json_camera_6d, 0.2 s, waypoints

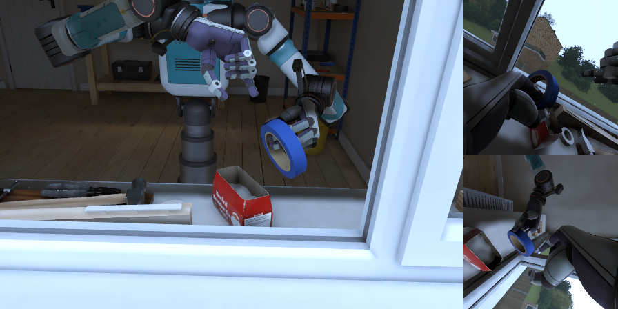R 11 -111 656, 29 92 -28, 90 -16 40, 24, tips 15 18 122, 15 77 123, 6 36 87, -9 32 78, -18 32 70. L 78 -32 731, -85 46 -23, -43 -38 82, 13, tips 16 -33 122, 23 -61 123, 6 -61 123, -8 -29 64, -17 -31 56. Camera 419, 2 -91 -41
{"right": {"position": [0.011, -0.111, 0.656], "rotation": [-0.320, 0.369, 0.873, 0.903, -0.162, 0.399], "gripper": 0.024, "thumb": [0.015, 0.018, 0.122], "index": [0.015, 0.077, 0.123], "middle": [0.006, 0.036, 0.087], "ring": [-0.009, 0.032, 0.078], "little": [-0.018, 0.032, 0.070]}, "left": {"position": [0.078, -0.032, 0.731], "rotation": [-0.290, -0.798, -0.528, -0.431, -0.383, 0.817], "gripper": 0.013, "thumb": [0.016, -0.033, 0.122], "index": [0.023, -0.061, 0.123], "middle": [0.006, -0.061, 0.123], "ring": [-0.008, -0.029, 0.064], "little": [-0.017, -0.031, 0.056]}}

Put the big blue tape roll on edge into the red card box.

{"right": {"position": [0.011, -0.111, 0.656], "rotation": [-0.319, 0.370, 0.873, 0.902, -0.162, 0.399], "gripper": 0.024, "thumb": [0.015, 0.017, 0.122], "index": [0.015, 0.077, 0.123], "middle": [0.006, 0.036, 0.087], "ring": [-0.009, 0.031, 0.077], "little": [-0.018, 0.032, 0.070]}, "left": {"position": [0.044, -0.032, 0.724], "rotation": [-0.151, -0.864, -0.481, -0.431, -0.380, 0.818], "gripper": 0.001, "thumb": [0.018, -0.056, 0.112], "index": [0.022, -0.050, 0.120], "middle": [0.006, -0.050, 0.118], "ring": [-0.008, -0.029, 0.063], "little": [-0.017, -0.031, 0.058]}}
